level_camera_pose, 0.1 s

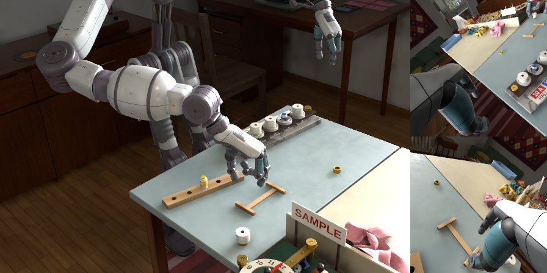R 71 798 1125, 0 100 1, 91 0 -41, 33, tips 21 21 153, 21 94 155, 9 54 93. L 398 691 1701, -1 100 0, -39 0 92, 32, tips 21 -21 153, 22 -94 154, 9 -54 92. Base. Camera 1673, -3 51 86, 100 6 0
R518700531500600501591500459033t500500500i500500500m500500500 L599673675499600500461500592032t500500500i500500500m500500500 B500500500

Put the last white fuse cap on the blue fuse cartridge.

R516701518500600500596500471032 L599673675499600500461500592033i500499500m500500499
